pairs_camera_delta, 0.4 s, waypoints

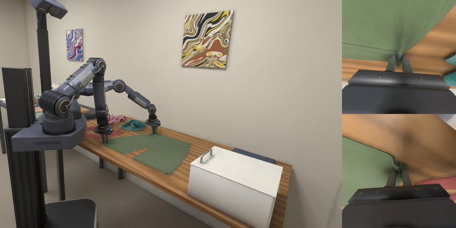R -473 195 1350, -4 88 47, -99 -10 9, 16. L -140 160 1616, 8 90 43, -81 -19 55, 17. Base. Camera 550, 8 -97 -23

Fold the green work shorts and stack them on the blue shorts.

R: position x=+2 y=+2 z=+0 rotation rx=-0.5 ry=+0.0 rz=+0.3 grip=-9 | L: position x=+2 y=+3 z=-1 rotation rx=+0.3 ry=-0.1 rz=+0.0 grip=-10 | base forward=+0 left=+0 turn_left=+0.0
